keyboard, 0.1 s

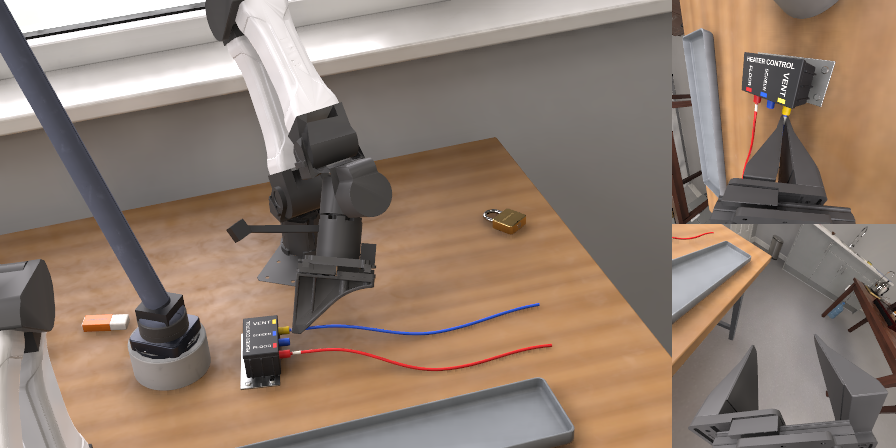R -167 793 667, 90 36 23, 41 -60 -69, 75. L -129 883 1151, -16 80 -58, -4 58 81, 3. Camera 912, -5 54 84, 100 9 0

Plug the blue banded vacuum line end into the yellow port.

L> a1 z17
